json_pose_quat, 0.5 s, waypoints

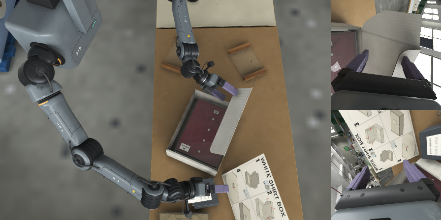R 761 -344 278, 71 40 -57, -58 -12 -81, 94. L 682 68 265, 89 -8 -44, 44 -3 90, 94. Base. Camera 717 -582 1603, -19 33 -92, 93 37 -5
{"right": {"position": [0.761, -0.344, 0.278], "rotation": [0.417, -0.722, 0.516, -0.197], "gripper": 0.094}, "left": {"position": [0.682, 0.068, 0.265], "rotation": [0.393, 0.625, 0.574, 0.355], "gripper": 0.094}, "base": [0.000, 0.000, 0.000]}

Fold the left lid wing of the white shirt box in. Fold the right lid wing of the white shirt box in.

{"right": {"position": [0.761, -0.343, 0.278]}, "left": {"position": [0.648, 0.146, 0.266], "rotation": [0.405, 0.677, 0.542, 0.290]}}
